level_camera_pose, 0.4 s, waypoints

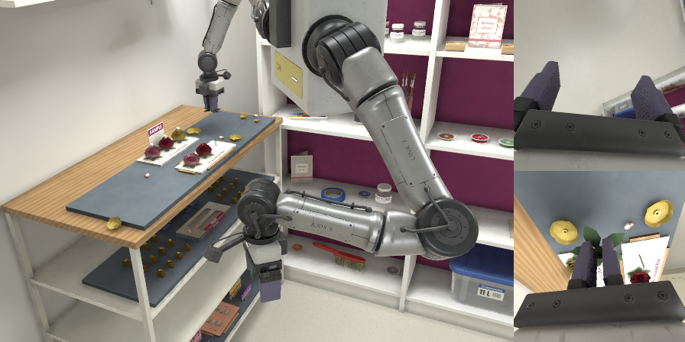R -197 607 1785, 0 100 1, 89 0 -46, 12. L -12 630 781, 0 100 0, -27 0 96, 94. Base. Camera 742, -2 45 89, 100 4 0
R451652696500600501589500454012 L497657445500600500473500596094 B500500500

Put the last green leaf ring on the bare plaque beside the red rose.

R456655662500600501578500438010
